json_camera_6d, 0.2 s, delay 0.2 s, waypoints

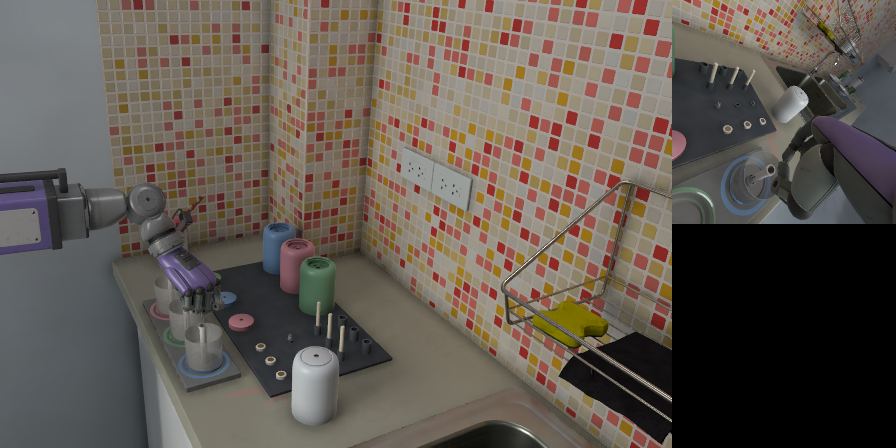R -251 170 1145, -5 92 40, 86 24 -45, 0, tips 18 38 104, 19 56 103, 7 33 74, -8 29 67, -17 31 59. Base. Camera 746, 5 -92 -40
{"arm": {"position": [-0.251, 0.170, 1.145], "rotation": [0.511, -0.318, 0.799, 0.858, 0.242, -0.453], "gripper": 0.000, "thumb": [0.018, 0.038, 0.104], "index": [0.019, 0.056, 0.103], "middle": [0.007, 0.033, 0.074], "ring": [-0.008, 0.029, 0.067], "little": [-0.017, 0.031, 0.059]}, "base": [0.000, 0.000, 0.000]}

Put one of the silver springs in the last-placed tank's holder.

{"arm": {"position": [-0.250, 0.172, 1.145], "rotation": [0.511, -0.318, 0.799, 0.858, 0.243, -0.453], "gripper": 0.000, "thumb": [0.018, 0.041, 0.102], "index": [0.020, 0.052, 0.101], "middle": [0.007, 0.032, 0.073], "ring": [-0.008, 0.029, 0.065], "little": [-0.016, 0.031, 0.059]}, "base": [0.000, 0.000, 0.000]}
